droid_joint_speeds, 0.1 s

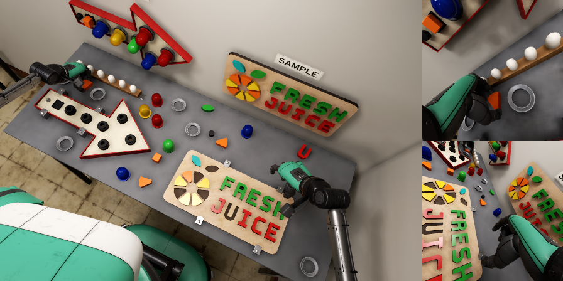R joints 47 75 -45 106 96 -59 -29, 478 -291 143, 0 0 -100, 64 77 0, 44, tips 15 6 125, 15 87 126, 7 43 74, -10 40 66, -21 39 60. L joints 61 71 -75 70 78 -33 12, 556 528 18, 2 0 -100, -99 -15 -2, 22, tips 15 -21 124, 15 -73 125, 6 -43 72, -10 -40 64, -21 -39 58. Torso joints 286. Base. Camera 158 -150 960, 39 12 -91, 43 -90 7

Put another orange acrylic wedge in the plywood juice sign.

[0.00, 0.00, 0.00, 0.00, 0.00, 0.00, 0.00, 0.54, 0.000, 0.000, 0.000, 0.000, 0.000, 0.000, 0.000, 0.000, 0.000, 0.000, 0.000, 0.000, 0.000, 0.000, 0.000, 0.05, 0.08, 0.03, 0.12, -0.04, -0.10, 0.05, 0.93, 0.001, -0.010, -0.006, 0.001, 0.012, -0.006, 0.000, 0.000, -0.012, 0.000, 0.001, -0.011, 0.000, 0.000, 0.000, 0.000, 0.000, 0.000, 0.00]
